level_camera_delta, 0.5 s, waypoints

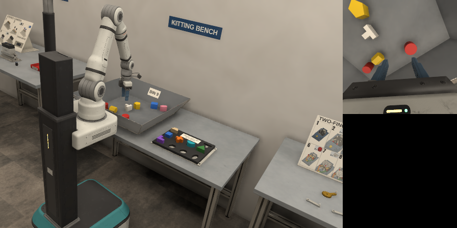R -206 783 1773, 0 100 -1, 45 -1 -89, 58. Base. Camera 945, 6 44 90, 99 -13 0

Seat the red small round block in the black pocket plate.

R366545593501500501500
